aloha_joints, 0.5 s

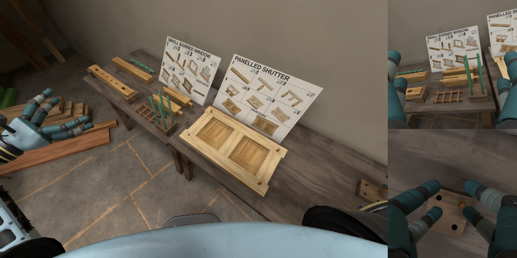R joints -24 37 73 65 57 -71 43, 188 -771 102, 49 -24 -84, -46 -89 -1, 25, tips 19 -21 131, 19 21 131, -19 21 131, -19 -21 131. L joints -11 12 43 129 -87 74 -154, 435 315 362, 80 -60 -7, -60 -76 -25, 112, tips 19 66 131, 19 -66 131, -19 -66 131, -19 66 131. Torso joints 789. Base. Camera 121 -9 677, 56 -5 -83, -10 -100 0
[-0.196, 0.216, 0.758, 2.249, -1.519, 1.289, -2.692, 1.00, 0.019, 0.066, 0.131, 0.019, -0.066, 0.131, -0.019, -0.066, 0.131, -0.019, 0.066, 0.131, -0.418, 0.651, 1.274, 1.141, 1.003, -1.237, 0.752, 0.22, 0.019, -0.021, 0.131, 0.019, 0.021, 0.131, -0.019, 0.021, 0.131, -0.019, -0.021, 0.131, 0.789, 0.000, 0.000, 0.000]

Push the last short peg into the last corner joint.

[-0.196, 0.216, 0.758, 2.249, -1.520, 1.289, -2.691, 1.00, 0.019, 0.066, 0.131, 0.019, -0.066, 0.131, -0.019, -0.066, 0.131, -0.019, 0.066, 0.131, -0.411, 0.682, 1.284, 1.062, 0.991, -1.203, 0.739, 0.22, 0.019, -0.021, 0.131, 0.019, 0.021, 0.131, -0.019, 0.021, 0.131, -0.019, -0.020, 0.131, 0.789, 0.000, 0.000, 0.000]
